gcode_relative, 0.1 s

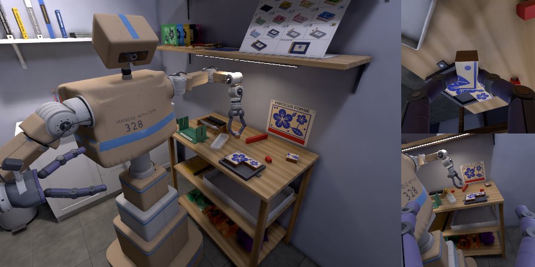R 263 -319 336, 20 98 -7, 95 -22 -24, 126, tips 0 -74 146, 0 74 147. L 306 462 115, 21 -23 -95, 72 69 0, 20, tips 0 18 145, 0 -19 146. Base. Camera 718 -468 634, -52 72 -46, 81 58 -1

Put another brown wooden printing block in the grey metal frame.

T2 G91 G1 X12.4 Y-12.0 Z0.2 A0.1 B-0.1 C-4.3 S5.3
